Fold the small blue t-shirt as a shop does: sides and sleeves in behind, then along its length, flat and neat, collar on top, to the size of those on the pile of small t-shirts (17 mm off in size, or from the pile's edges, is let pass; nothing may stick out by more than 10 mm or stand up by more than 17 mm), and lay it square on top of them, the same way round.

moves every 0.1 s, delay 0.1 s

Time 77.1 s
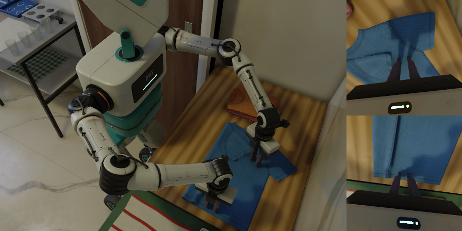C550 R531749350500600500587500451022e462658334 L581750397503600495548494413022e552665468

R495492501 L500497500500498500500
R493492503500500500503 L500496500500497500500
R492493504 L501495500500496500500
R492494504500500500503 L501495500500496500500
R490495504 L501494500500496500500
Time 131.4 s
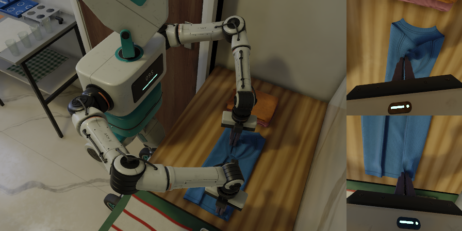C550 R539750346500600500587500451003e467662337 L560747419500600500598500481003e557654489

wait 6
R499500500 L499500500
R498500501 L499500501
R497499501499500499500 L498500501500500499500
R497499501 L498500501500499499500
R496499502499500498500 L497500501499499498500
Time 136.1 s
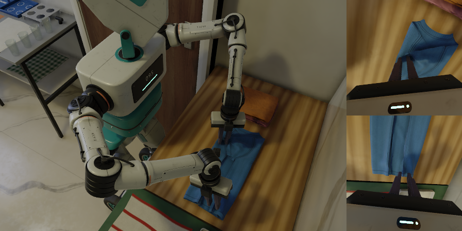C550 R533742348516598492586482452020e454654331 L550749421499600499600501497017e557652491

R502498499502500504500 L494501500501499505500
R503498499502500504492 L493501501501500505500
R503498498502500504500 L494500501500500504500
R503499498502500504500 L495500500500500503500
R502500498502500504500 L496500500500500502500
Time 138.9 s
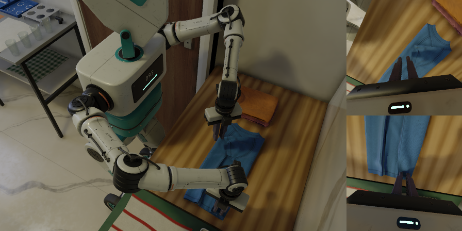C550 R538749346494600504587507452012e469662338 L543731415500600500596500528017e551641486

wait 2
R500501500
hold
R500501500
R500501500
R500502500500500500503
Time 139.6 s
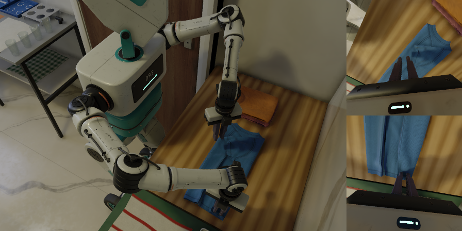C550 R538750346494600504587507452012e469663338 L543731415500600500596500528017e551641486

hold
R500500500500500500507
R500500500
R500501500500500500504
hold
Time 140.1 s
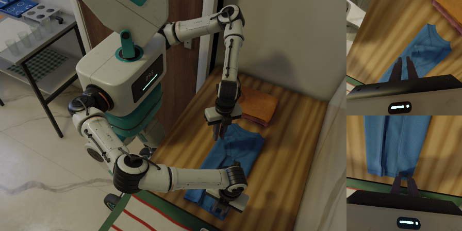C550 R538750346494600504587507452023e469663338 L543731415500600500596500528017e551641486

R499501500500500500503
hold
R500501500500500500504
hold
R500501500500500500503
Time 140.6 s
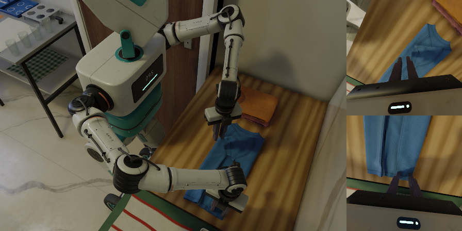C550 R537751346494600504587507452030e469663338 L543731415500600500596500528017e551641486

hold
R499501500500500500504
hold
R499501500500500500503
hold
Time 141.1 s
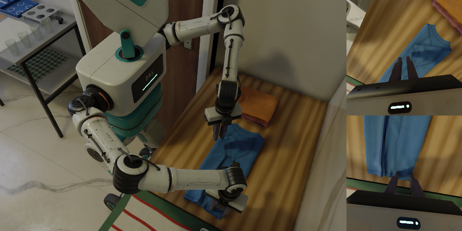C550 R537751346494600504587507452040e469663338 L543731415500600500596500528017e551641486

R500501500500500500504
R500502501
R500502501500500500503
hold
R499501500
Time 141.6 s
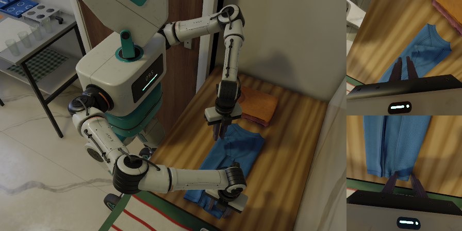C550 R537751346494600504587507452046e469663338 L543731415500600500596500528017e551641486

hold
R500502500
R500502500
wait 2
R500501500499500499500
R500501500498500497500
R500500500497500494500
R500500500496500493500
R499501500496500494500
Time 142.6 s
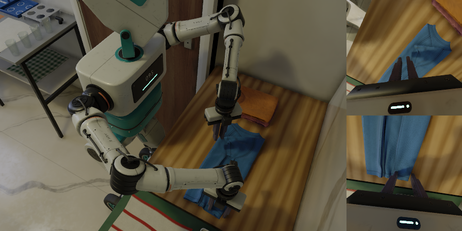C550 R537751346499600501587502452046e467662336 L543731415500600500596500528017e551641486

R499502500497500494500
R500502500498500495500
hold
hold
R500503500
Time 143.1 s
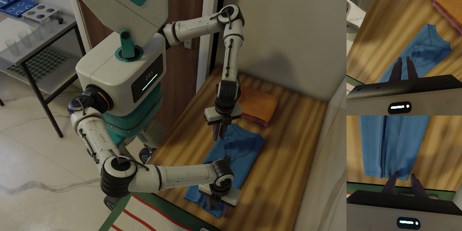C550 R537750346507600496587492452046e462660334 L543731415500600500596500528017e551641486

R501502499
R502502499
R503502499
R504502498
R504502498
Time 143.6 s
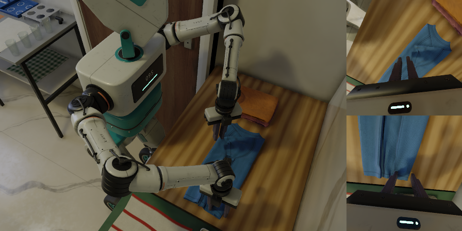C550 R538750346507600496587492452047e463660334 L543731415500600500596500528017e551641486

R504501498
R504502498
R504502498
R504501498
R505502498
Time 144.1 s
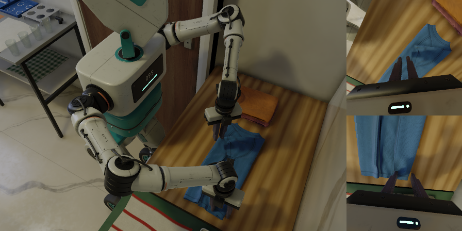C550 R540750345507600496587492452047e464661335 L543731415500600500596500528017e551641486

R505502498
R504501498
R504501498
R504501498
R504501499
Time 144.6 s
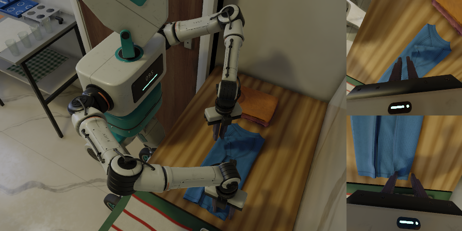C550 R542750344507600496587492452047e466661336 L543731415500600500596500528017e551641486

R503502499
hold
hold
R501500500 L499500498
R501499500 L498500496499499500503
R501497500 L498500494498498499500
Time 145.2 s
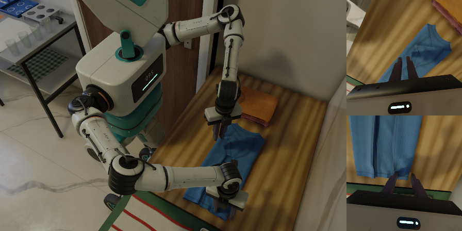C550 R543750344507600496587492452047e466662336 L542731414500600500596500528017e551641485

R500495499499501500497 L497500493497498499500
R500494499500502500500 L495500492497498499500
R500493500500503500500 L495500491497497499500
R500492500500504500500 L494499488497497498500e495495493
R500492501500505500496 L493499486496497498503e494494491
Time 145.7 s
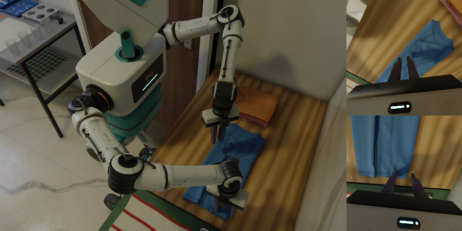C550 R543747344507600496586492449046e466660336 L540731410502600495595500532020e551640484

R501492500501508500500 L491500485496496498500
R501491500501509500500 L491500484496496498500
R500492500500511500500 L491500482496496499500
R500492500500512500500 L490500482496496499503
R501493500501513501500 L490501482496497498500
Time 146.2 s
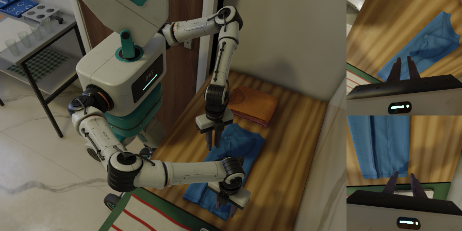C550 R543743344506600495577492436042e466658337 L536731402506599488592499539023e548638478

R501494500501514501497 L490500482496497498500
R500495500501516500500 L490500482496497499500e492497487
R500495500501516500500 L491501483497497499503e491497486
R501495500501516500500 L490502483497498499500e491499485
R501496500501517500500 L490502482497498499500
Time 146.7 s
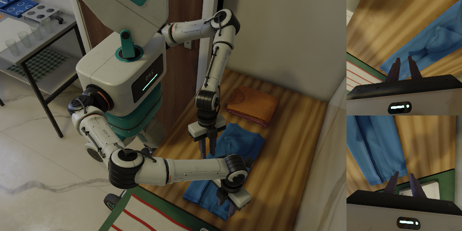C550 R543739344504600496556494417039e467656338 L530731392510598482590499544029e543637471

R500497500501517501500 L491502483498498499500
R500498500501517501497 L491503483498498499500
R501499501501517500500 L491503484498498499500
R501499500501517500500 L490503484498499500504
R501500500501516500500 L490503484498499500500
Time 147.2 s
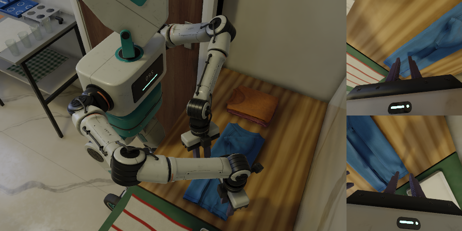C550 R543738344502600497526496404036e469655339 L525732382512597479588499548029e538638463

R500501500501515500500 L492503485498499499500
R500501500501509500500 L495502491e502513493
L498501497e514525500
Le519532504
Le517534504
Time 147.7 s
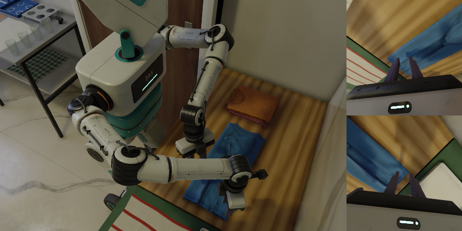C550 R544738344502600498506498400036e469656340 L521734377513596477587500549033e539645458

Le514535503
L500500500e510537500
Le508538501
Le504538499
R500500500500501500497 L499501498e501535498
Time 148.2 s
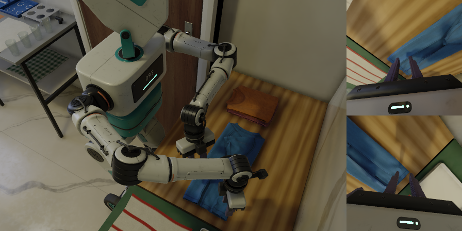C550 R544738344502600498506498400036e469655340 L521733377513596477587500549033e546665459

R500501500500507500500e502497502 L496502493499499500500e496523494
R500501500500513501500 L493503488
R500502500501514500500 L492505486499499499500
R500504500501514500500 L493507487
R500504500500513500500 L493506487
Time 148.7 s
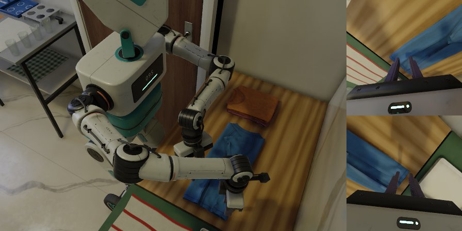C550 R544738344501600498490498400033e470655340 L519735372514596476587500550033e543676455

R501504501500512500500 L493506488499500500500
R501505501501511500500 L494507489
R500506500501511500500 L494508489499499499500
R500507500500510500500 L494508490
R500507500500508500500 L495508491
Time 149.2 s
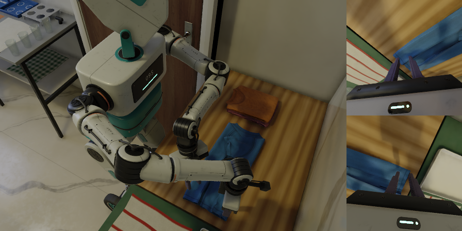C550 R544741344500600499467500405033e471656341 L515739366514596475586500551033e538677450

R501507500500507500500 L496509492
R501508499500506500500 L497509493
R500508500500504500500 L497509494
R500508500500503500500 L498509495
R500507500500502500500 L499508496
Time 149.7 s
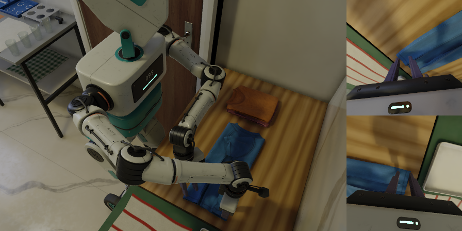C550 R544745344500600499456500410033e472658341 L513744362515596475586500551033e534680447

R500506500500502500500 L499507497
R500506500 L499506498
R500505500 L500506499
R500504500 L500505499
R500503500 L500503499
